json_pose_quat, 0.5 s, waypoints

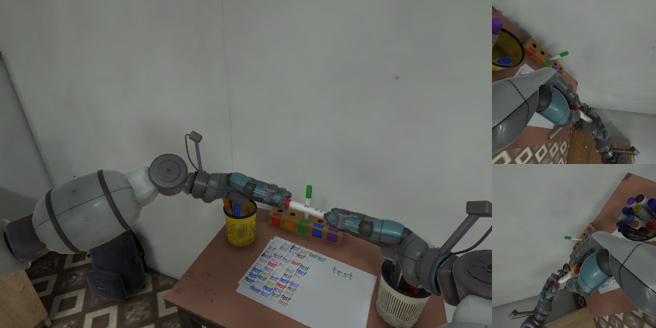R 628 -181 249, -11 99 2, 81 11 -58, 32, tips 21 32 153, 33 84 154, 9 85 154. L 617 -56 252, 12 -99 0, -82 -9 57, 5, tips 21 -43 153, 34 -66 154, 8 -72 154. Base. Camera 182 -328 595, 68 58 -45, 64 -77 -2
{"right": {"position": [0.628, -0.181, 0.249], "rotation": [0.653, -0.602, -0.356, -0.291], "gripper": 0.032, "thumb": [0.021, 0.032, 0.153], "index": [0.033, 0.084, 0.154], "middle": [0.009, 0.085, 0.154]}, "left": {"position": [0.617, -0.056, 0.252], "rotation": [0.606, 0.643, -0.292, 0.365], "gripper": 0.005, "thumb": [0.021, -0.043, 0.153], "index": [0.034, -0.066, 0.154], "middle": [0.008, -0.072, 0.154]}, "base": [0.000, 0.000, 0.000]}

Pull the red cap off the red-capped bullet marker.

{"right": {"position": [0.621, -0.125, 0.250], "rotation": [0.654, -0.600, -0.356, -0.293], "gripper": 0.028, "thumb": [0.022, 0.035, 0.152], "index": [0.034, 0.081, 0.154], "middle": [0.009, 0.084, 0.154]}, "left": {"position": [0.617, -0.056, 0.251], "gripper": 0.000, "thumb": [0.021, -0.052, 0.151], "index": [0.033, -0.065, 0.153], "middle": [0.008, -0.065, 0.151]}}
